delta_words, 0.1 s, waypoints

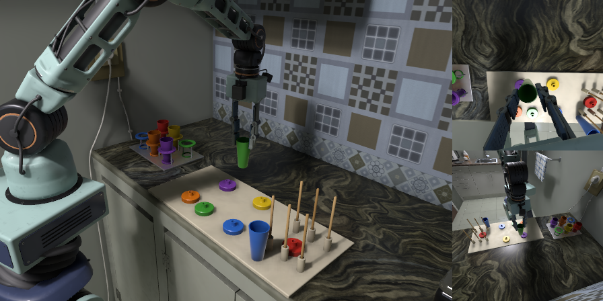R 58 390 936, 0 100 0, 85 0 -53, 42. Base. Camera 560, 1 42 91, 100 -2 0

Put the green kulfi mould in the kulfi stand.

R left 44 up 9 away 62 tipaway 0 close 2 B501500500
